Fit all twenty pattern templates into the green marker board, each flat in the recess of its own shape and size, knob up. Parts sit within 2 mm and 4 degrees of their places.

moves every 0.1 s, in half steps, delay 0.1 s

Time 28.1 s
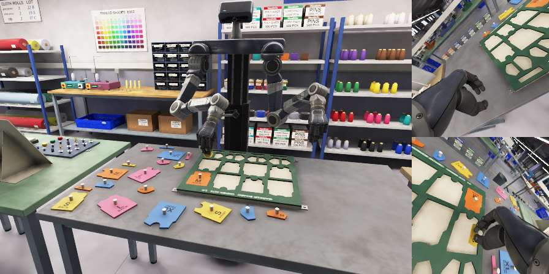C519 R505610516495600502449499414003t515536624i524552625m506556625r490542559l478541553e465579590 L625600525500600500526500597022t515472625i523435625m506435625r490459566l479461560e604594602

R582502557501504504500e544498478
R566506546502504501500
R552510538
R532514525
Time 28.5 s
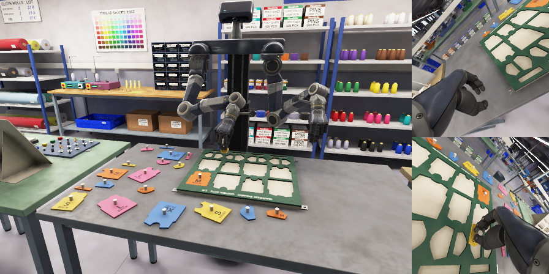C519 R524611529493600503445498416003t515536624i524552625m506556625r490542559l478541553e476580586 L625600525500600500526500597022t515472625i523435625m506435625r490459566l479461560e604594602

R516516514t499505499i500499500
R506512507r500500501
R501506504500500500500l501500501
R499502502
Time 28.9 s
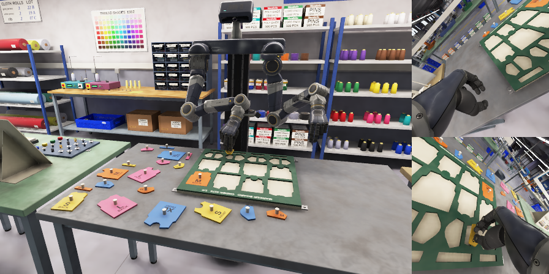C519 R529614532493600503445499417004t515536625i524552626m506556625r490542559l478541553e479581587 L625600525500600500526500597022t515472625i523435625m506435625r490459566l479461560e604594602

hold
hold
hold
R498508501502492499500
R496516501503484497500
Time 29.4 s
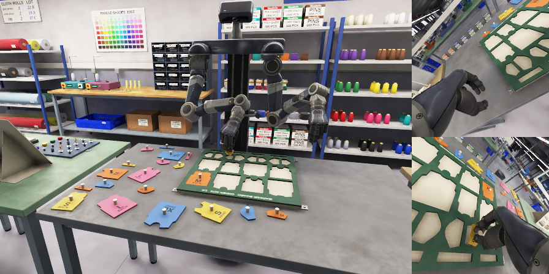C519 R529615532493600504447499415004t515536625i524552626m506556625r490542560l479541554e478581587 L625600525500600500526500597022t515472625i523435625m506435625r490459566l479461560e604594602

R494516502501486498500
R496510501501492498500
R499510502
R501512502
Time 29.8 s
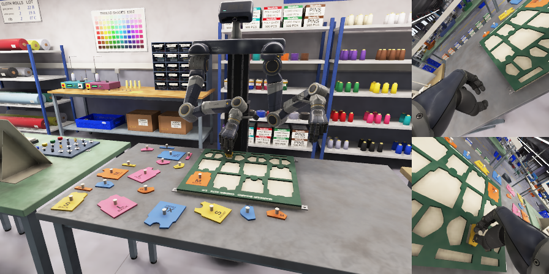C519 R528618532494600505453502412004t515536625i524552626m506556625r490542560l479541554e476582589 L625600525500600500526500597022t515472625i523435625m506435625r490459566l479461560e604594602

R501508502
R500504500
R501502498
R501500496
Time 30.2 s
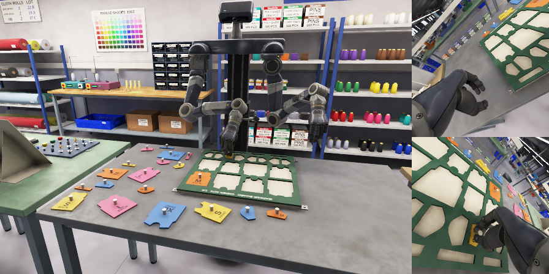C519 R529620531494600505453502412004t515536625i524552626m506556625r490542560l479541554e476583590 L625600525500600500526500597022t515472625i523435625m506435625r490459566l479461560e604594602

R499502498495500495500
R497504503490498492500
R495504505490500492500i499498499m500496499
R495504505494500493500t500505498m500497499
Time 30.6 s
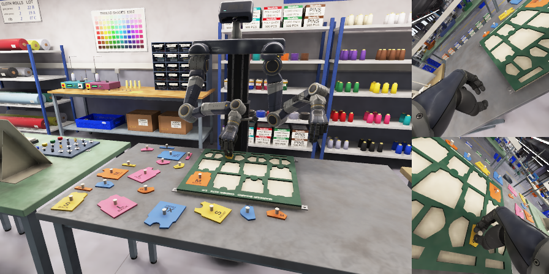C519 R529620531498600501453499411004t515535625i524552625m506556625r490542560l479541554e475584592 L625600525500600500526500597022t515472625i523435625m506435625r490459566l479461560e604594602

R497502505497500497500t500502500i500499500m500499500e491502506
Rt500499500i500501500m500500499
Rt500498500i500503500m500502499
Rt500496500i500504500m500503499
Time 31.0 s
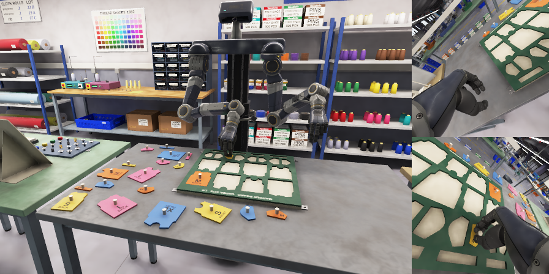C519 R529621531500600498453498412005t515534625i523552625m506557626r490542560l479541554e474585594 L625600525500600500526500597022t515472625i523435625m506435625r490459566l479461560e604594602

Rt500495500i500505500m500504500
Rt500493499i500511500m500508500r500500502l500500502
Rm500506500r500499504l500498503
Rt500498500m500504500r500499505
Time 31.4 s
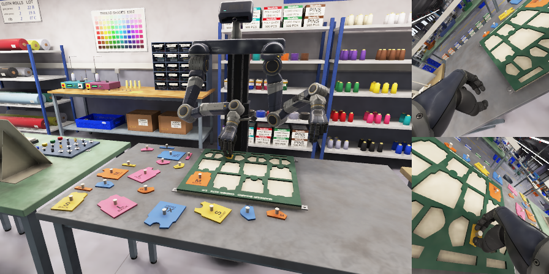C519 R529621531500600499453499412019t515528624i523561625m506563625r490541561l479540555e474585594 L625600525500600500526500597022t515472625i523435625m506435625r490459566l479461560e604594602

Rt500501500r500499503l500499503
Rr500500502
hold
Rr500500501l500500501
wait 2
R497478503t500497500i500504500m500504500
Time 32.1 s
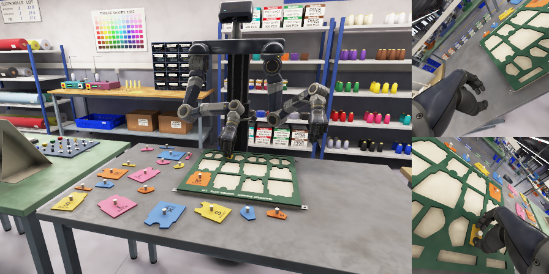C519 R529621531500600499453499412022t515528624i523565625m506565625r490540566l478539559e474585594 L625600525500600500526500597022t515472625i523435625m506435625r490459566l479461560e604594602

R492456500500496500500
R469450492500486500500t500497500
R442456485500476500500
R413474478502464499500e429496542
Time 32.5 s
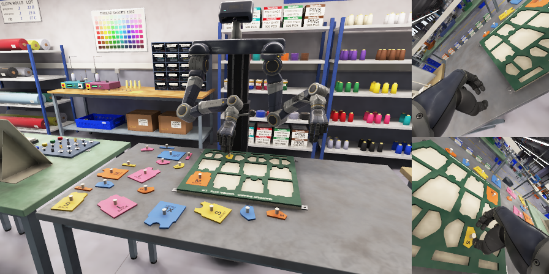C519 R526613530500600499458499409028t515525624i523569625m506569625r490540566l478539559e471584594 L625600525500600500526500597022t515472625i523435625m506435625r490459566l479461560e604594602

R395492472502454499500t500503500i500496500m500496500e416492558
R388498468500452500500t501504500i500499500m500499500e419486561
R388498468500452500500t500503500i500498500m500498500e425478551
R388498468500450500500t500503500i500499500m500499500e427466538
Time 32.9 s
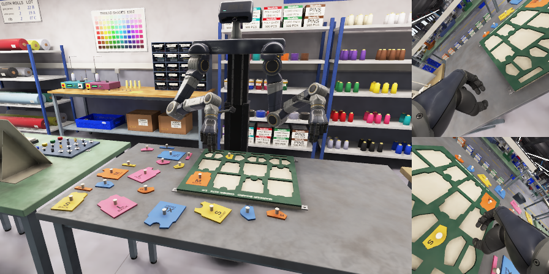C519 R504610524500600500488500401025t515527624i523567625m506567625r490540566l478539559e455582605 L625600525500600500526500597022t515472625i523435625m506435625r490459566l479461560e604594602

R390500470500450500500t500505499i500497499m500497499r500500497l501501498e430456525
R400500473500456500500t500501500i500499500m500499500r499500500l501500500
R413502478500462500500t500504499i500498500m500498500r500500499l501500499
R433514483500470500500t500499500i500501500m500500501r500500502l500500501
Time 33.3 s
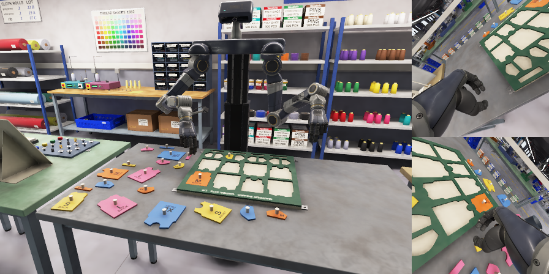C519 R480610517500600500525500403019t515531624i523565625m506565624r490540564l479539558e440573611 L625600525500600500526500597022t515472625i523435625m506435625r490459566l479461560e604594602

R453524488500480500500t500497500l500500501
R474526495500488500500t500496501i500501500
R489524499500494500500
R496516501
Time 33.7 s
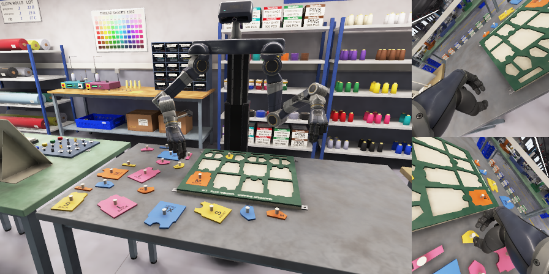C519 R469615514500600500541500409021t515529624i523565625m506565625r490540566l479539559e436570611 L625600525500600500526500597022t515472625i523435625m506435625r490459566l479461560e604594602

R501506502
R501502502
hold
hold
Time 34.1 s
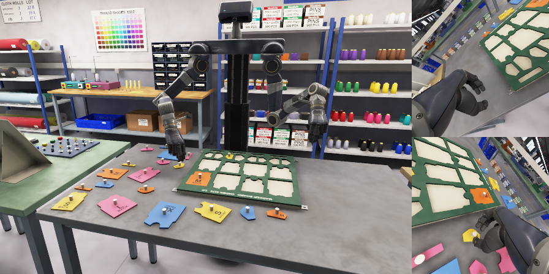C519 R468617514500600500542500409022t515528624i523566625m506565625r490540566l479539560e437570611 L625600525500600500526500597022t515472625i523435625m506435625r490459566l479461560e604594602

hold
R503514503498498501500
R505530503
R502530501
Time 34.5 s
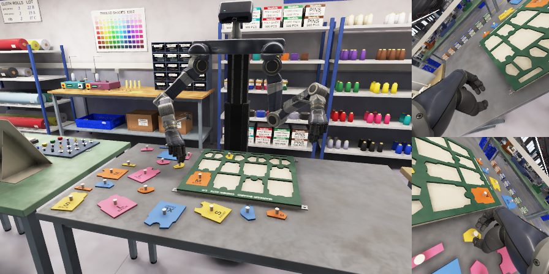C519 R469620514500600500542500409022t515528624i523566625m506565625r490540566l479539560e437571612 L625600525500600500526500597022t515472625i523435625m506435625r490459566l479461560e604594602

R501520502t500505500i500497500m500495500
R501510502i500496500
Rt500505500m500495500
Rt500505500i500496500m500494500
